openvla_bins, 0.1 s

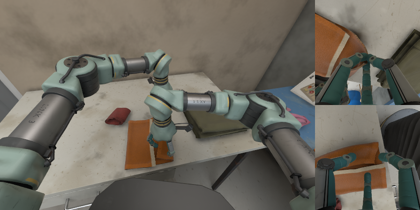R 30 164 545, 9 74 67, -57 59 -57, 56, tips 0 -36 146, 31 18 147, -31 18 147. L 29 10 673, 9 73 68, 38 -65 66, 0, tips 0 4 147, 7 -3 148, -9 -9 149. Base. Head 6 42. Camera 1345, 0 -74 -67

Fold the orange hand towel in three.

128 128 128 128 128 128 101 128 128 128 128 128 128 128 128 128 128 128 128 128 128 128 80 128 128 128 128 128 128 128 128 128 128 128 128 128 128
